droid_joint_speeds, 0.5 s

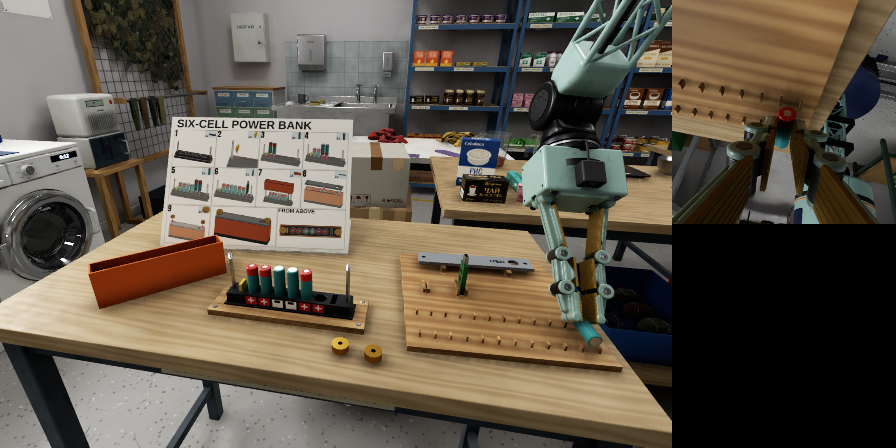R joints 73 60 90 11 71 5, 280 -598 54, -1 66 -75, -100 -6 -4, 16. Torso joints 223. Base. Camera 552 -119 363, 17 -90 -40, -98 -19 1

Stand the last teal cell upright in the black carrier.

[0.06, -0.19, 0.17, 0.40, -0.11, -0.68, 1.00, 0.000, 0.000, 0.000, 0.000]
